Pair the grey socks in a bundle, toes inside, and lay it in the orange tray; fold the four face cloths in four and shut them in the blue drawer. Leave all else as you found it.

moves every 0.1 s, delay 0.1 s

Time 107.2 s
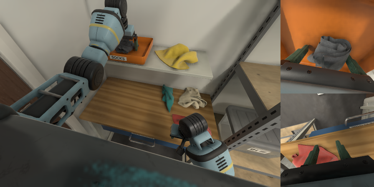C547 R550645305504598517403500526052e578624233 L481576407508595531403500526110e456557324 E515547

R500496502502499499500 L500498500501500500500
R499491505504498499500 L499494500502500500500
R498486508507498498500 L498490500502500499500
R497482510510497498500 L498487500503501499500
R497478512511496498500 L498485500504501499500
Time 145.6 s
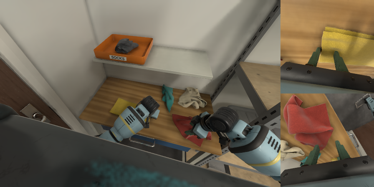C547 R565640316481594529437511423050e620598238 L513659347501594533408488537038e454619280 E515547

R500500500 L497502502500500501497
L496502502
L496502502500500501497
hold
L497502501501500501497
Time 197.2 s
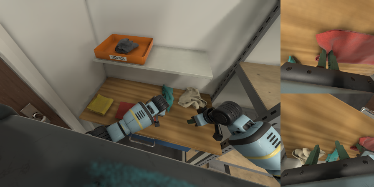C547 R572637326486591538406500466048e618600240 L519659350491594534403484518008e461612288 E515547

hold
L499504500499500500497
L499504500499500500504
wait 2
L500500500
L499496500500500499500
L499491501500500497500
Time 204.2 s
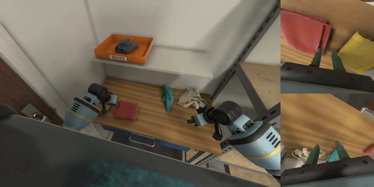C547 R572637327486592538406500466048e618600240 L457650362515593532402510519030e415617278 E515547

L501486500502499503500
L504487500502500501500
L505489499502500501500
L504492499
L504494499
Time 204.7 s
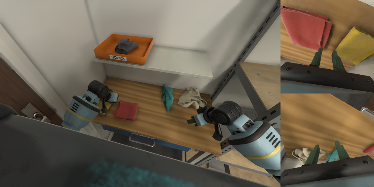C547 R572637327486592538406500466048e618600240 L458644362512593536402506518030e415616279 E515547

hold
L501499500
hold
hold
R497501503501502500492
R494501506502505501500
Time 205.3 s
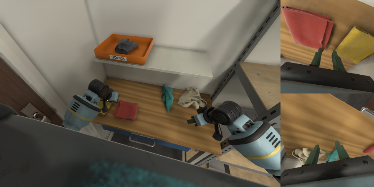C547 R572637327487591539406500467045e617601240 L459643361512593536402506518030e416616279 E515547

R490503510503507501500
R486504514505509500500
R483505516505511500500
R482505517506513501500
R481507517506513501500
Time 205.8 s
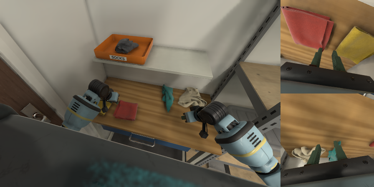C547 R564639335493588548401501485040e608606244 L459643361512593535402506518030e416616279 E515547

R480508517506513501500
R481508517506513501500
R481509517506513500500
R480510517506512499500
R480510516507512499500
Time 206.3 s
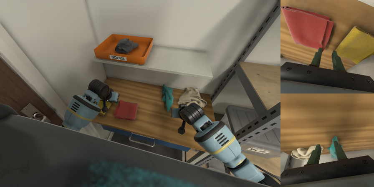C547 R553645344506582557400500510040e592613249 L459643361512593535402506518030e416616279 E515547

R482510515506511499500
R485509512505509499500
R489506509504506499500
R493505505503504500500
R497502503
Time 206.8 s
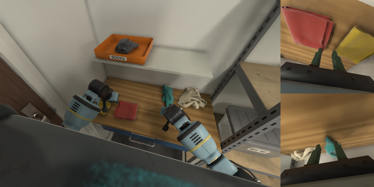C547 R546649350516577562403500525040e581615253 L459643361512593535402506518030e416616279 E515547

hold
hold
hold
R501501501
R501503504
R501504506
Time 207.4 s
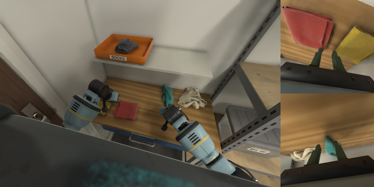C547 R546650351516577562403500525040e580615253 L459643361512593535402506518030e416616279 E515547

R501506508
R502507509
R503508508
R502509507e499497506
R501510507
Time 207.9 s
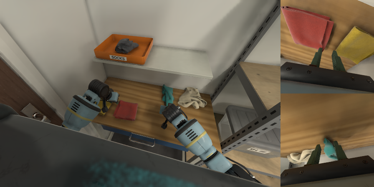C547 R547654355516577562403500526040e579614256 L459643361512593535402506518030e416616279 E515547

R501509506
R501508504
R501506502
R501504501
hold
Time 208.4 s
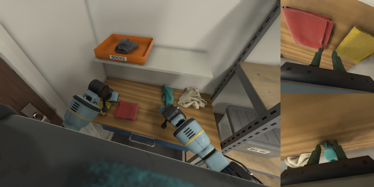C547 R548658358516577562403499525040e578613257 L459643361512593536402506518030e416616279 E515547

R500501500
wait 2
R500500500500500500497
R500500500500500500496
R500500500500500500497
hold
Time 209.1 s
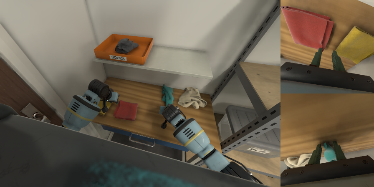C547 R548658358516577562403499525034e578613257 L459643361512593535402506518030e416616279 E515547

R500500500500500500497
hold
R500500500500500500497
hold
R500500500500500500497
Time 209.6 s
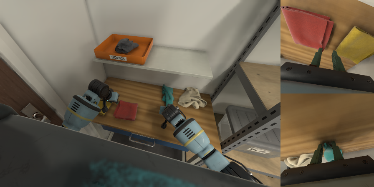C547 R548658358516577562403499525028e578613257 L459643361512593535402506518030e416616279 E515547

hold
R500500500500500500497
hold
R500500500500500500497
hold
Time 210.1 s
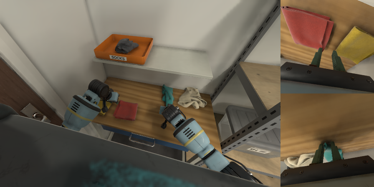C547 R547658358516577562403499525019e578613257 L459643361512593535402506518030e416616279 E515547

R500500500500500500497
hold
R500500500500500500497
hold
R500500500500500500497
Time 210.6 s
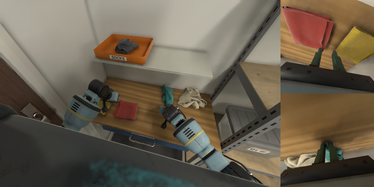C547 R547658358516577562403499525013e578613257 L459643361512593535402506518030e416616279 E515547

hold
R500500500500500500497
hold
hold
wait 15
R500500500500500500497
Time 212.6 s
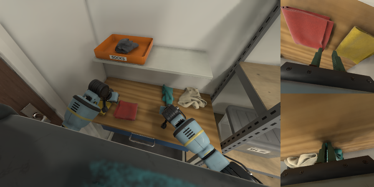C547 R547658358516577562403499525005e578613257 L459643361512593535402506518030e416616279 E515547

hold
hold
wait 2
R500495499500500499504
R499490498500499498500
R499484496501498497500
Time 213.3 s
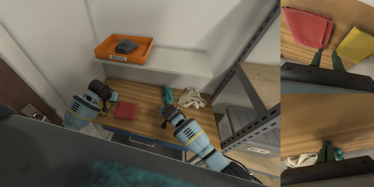C547 R547656357517576562403500525003e578613256 L459643361512593535402506518030e416616279 E515547

R498479494502497496500
R498476492502496496500
R498474492502496496500
R498474492502496495500e511497500
R497474492502496495500
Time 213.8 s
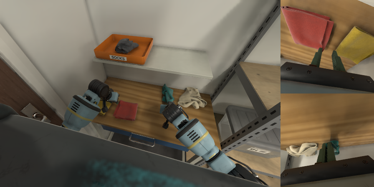C547 R546644353518573566402507519003e583613255 L459643361512593536402506518030e416616279 E515547

R498475492502495495500
R497477492502495494500
R497478491503495492500
R498479491503494490500
R498479491503493489500
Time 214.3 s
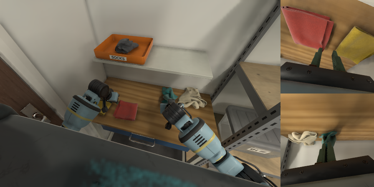C547 R545631348520567572402518510003e587611255 L459643361512593535402506518030e416616279 E515547

R497480491503493489500
R497481490503493490500
R497481490503494490500e509494503
R497481490503494489500
R497481490503493489500
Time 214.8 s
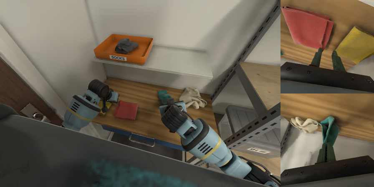C547 R544620343523558578407537499003e592608256 L459643361512593536402506518030e416616279 E515547

R497482490503493490500
R497481491504494490500
R497481492504494489500
R497480492503493489500
R497479493503493490500
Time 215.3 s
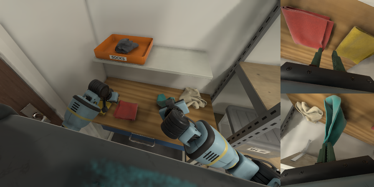C547 R542609338523548585417556491003e595605258 L459643361512593535402506518030e416616279 E515547

R497479494503494490500e508489508
R498478495503494489500
R498476496503493489500
R498476495503493490500
R498476495503494490500
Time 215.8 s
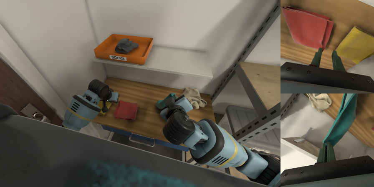C547 R541596335520538590432572485003e600599262 L459643361512593535402506518030e416616279 E515547

R498475496503494489500
R497474497503493489500
R497474496503493490500e508482510
R498473496503494490500
R498473497504494489500
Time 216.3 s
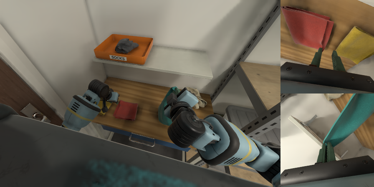C547 R539582332515529595449584482003e603591267 L459643361512593536402506518030e416616279 E515547

R498474498503493490500
R498475498503494491500
R499478499503495492500
R499485500502496494500
R499490500501498496500
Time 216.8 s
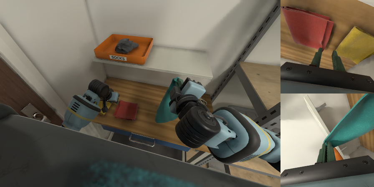C547 R538569331509521597467593483003e606583271 L459643361512593535402506518030e416616279 E515547

hold
hold
R500500500
hold
hold
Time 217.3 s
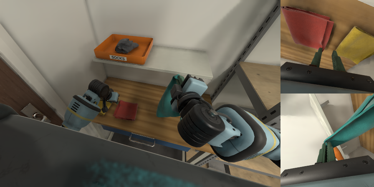C547 R538567331508521597469594483003e606582271 L459643361512593535402506518030e416616279 E515547

hold
hold
hold
hold
hold
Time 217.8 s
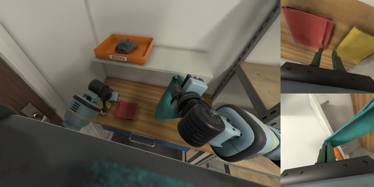C547 R538567331508521597469593483003e606582271 L459643361512593535402506518030e416616279 E515547

hold
hold
hold
hold
hold
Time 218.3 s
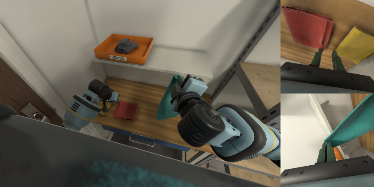C547 R538567331508521597469593483003e606582271 L459643361512593535402506518030e416616279 E515547

hold
hold
hold
hold
hold
